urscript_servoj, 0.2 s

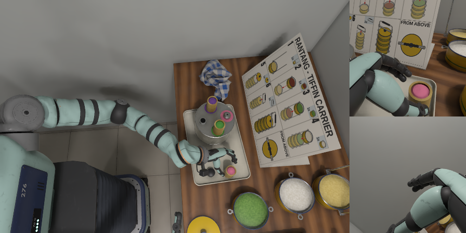R joints 50 -9 7 131 34 -90 110, 521 -83 1268, 54 84 10, 84 -55 5, 81, tips 13 -10 103, 18 89 104, 3 90 105. L joints 48 24 -38 82 23 -70 127, 657 82 879, 45 -54 -71, -77 -64 0, 52, tips 13 -7 105, 18 -71 105, 4 -72 105. Torso joints 248. Base. Camera 504 -42 1707, -2 39 -92, 99 -9 -7
servoj([0.8770, -0.1563, 0.1266, 2.2914, 0.5853, -1.5790, 1.9176]) # right
rq_move(0) # right
set_thumb([0.013, -0.010, 0.103]) # right
set_index([0.018, 0.089, 0.104]) # right
set_middle([0.003, 0.090, 0.105]) # right
servoj([0.8397, 0.4143, -0.6602, 1.4364, 0.4048, -1.2148, 2.2233]) # left
rq_move(91) # left
set_thumb([0.013, -0.007, 0.105]) # left
set_index([0.018, -0.071, 0.105]) # left
set_middle([0.004, -0.072, 0.105]) # left
set_torso([0.248])
set_base([0.000, 0.000, 0.0000])

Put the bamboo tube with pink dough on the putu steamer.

servoj([0.8484, 0.3848, -0.6757, 1.3707, 0.3654, -1.1649, 2.2246]) # left
rq_move(127) # left
set_thumb([0.013, -0.014, 0.105]) # left
set_index([0.018, -0.063, 0.105]) # left
set_middle([0.004, -0.064, 0.105]) # left
set_base([0.000, 0.000, 0.0001])
